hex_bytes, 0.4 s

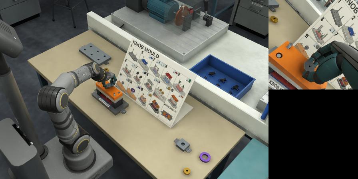R -128 1028 1041, -2 100 4, 72 -2 70, 20, tips 13 22 104, 18 57 105, 3 54 105. Base. Camera 1151, 0 71 70, 100 0 0

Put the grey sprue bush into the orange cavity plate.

80180284280F815800EEB800800800800800800800800800800800800
